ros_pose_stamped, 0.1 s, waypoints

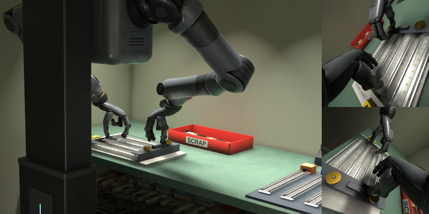R 418 101 923, -1 0 -100, 10 100 0, 43, tips 18 16 123, 26 76 125, 6 76 125, -13 40 66. L 374 274 918, -2 -1 -100, -86 51 1, 48, tips 17 -15 124, 26 -79 125, 6 -79 125, -13 -40 67. Base. Camera -889 -1035 1331, 75 64 -16, 65 -76 2
right_pose: {position: {x: 0.4185, y: 0.1008, z: 0.9226}, orientation: {x: -0.049, y: -0.999, z: -0.002, w: 0.004}}
right_gripper: {position: 0.0433}
right_thumb: {thumb_x: 0.0184, thumb_y: 0.0164, thumb_z: 0.1233}
right_index: {index_x: 0.0262, index_y: 0.0762, index_z: 0.1248}
right_middle: {middle_x: 0.0056, middle_y: 0.0761, middle_z: 0.1247}
right_ring: {ring_x: -0.0131, ring_y: 0.0401, ring_z: 0.0662}
left_pose: {position: {x: 0.3740, y: 0.2744, z: 0.9177}, orientation: {x: 0.497, y: -0.868, z: 0.002, w: 0.011}}
left_gripper: {position: 0.0480}
left_thumb: {thumb_x: 0.0170, thumb_y: -0.0146, thumb_z: 0.1240}
left_index: {index_x: 0.0265, index_y: -0.0792, index_z: 0.1246}
left_middle: {middle_x: 0.0056, middle_y: -0.0789, middle_z: 0.1249}
left_ring: {ring_x: -0.0131, ring_y: -0.0402, ring_z: 0.0667}
base: {forward: 0.0000, left: 0.0000, turn_left: 0.000}

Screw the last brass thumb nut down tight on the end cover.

right_pose: {position: {x: 0.4332, y: 0.1057, z: 0.9230}, orientation: {x: -0.053, y: -0.999, z: -0.001, w: 0.001}}
right_gripper: {position: 0.0428}
right_thumb: {thumb_x: 0.0167, thumb_y: 0.0168, thumb_z: 0.1231}
right_index: {index_x: 0.0259, index_y: 0.0763, index_z: 0.1247}
right_ring: {ring_x: -0.0133, ring_y: 0.0398, ring_z: 0.0659}
left_pose: {position: {x: 0.3749, y: 0.2743, z: 0.9115}, orientation: {x: 0.493, y: -0.870, z: 0.001, w: 0.012}}
left_gripper: {position: 0.0481}
left_thumb: {thumb_x: 0.0171, thumb_y: -0.0147, thumb_z: 0.1240}
left_index: {index_x: 0.0266, index_y: -0.0789, index_z: 0.1247}
left_middle: {middle_x: 0.0056, middle_y: -0.0787, middle_z: 0.1248}
left_ring: {ring_x: -0.0132, ring_y: -0.0402, ring_z: 0.0669}
base: {forward: 0.0001, left: 0.0000, turn_left: -0.001}
